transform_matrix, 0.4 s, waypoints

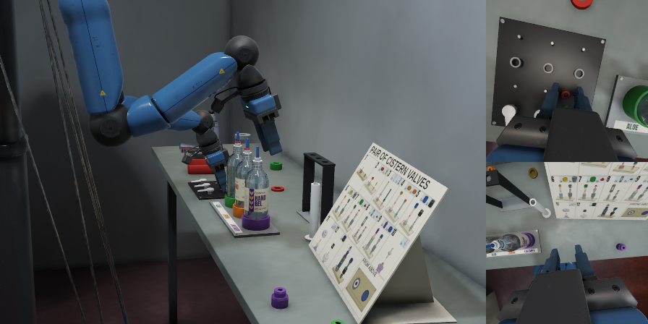R 485 -249 1091, 34 2 -94, 7 -100 0, 32. L 514 323 845, 34 0 -94, -1 -100 0, 33. Base. Camera 49 -1604 1383, 26 94 -23, 97 -26 2
right matrix: 0.940 0.065 0.336 0.485 0.062 -0.998 0.020 -0.249 0.336 0.002 -0.942 1.091; gripper: 0.032
left matrix: 0.941 -0.005 0.338 0.514 -0.006 -1.000 0.001 0.323 0.338 -0.003 -0.941 0.845; gripper: 0.033
base: 0.000 0.000 0.000

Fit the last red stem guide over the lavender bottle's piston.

right matrix: 0.940 0.065 0.335 0.485 0.062 -0.998 0.020 -0.249 0.336 0.002 -0.942 1.091
left matrix: 0.941 -0.005 0.339 0.514 -0.006 -1.000 0.002 0.323 0.339 -0.004 -0.941 0.845; gripper: 0.011
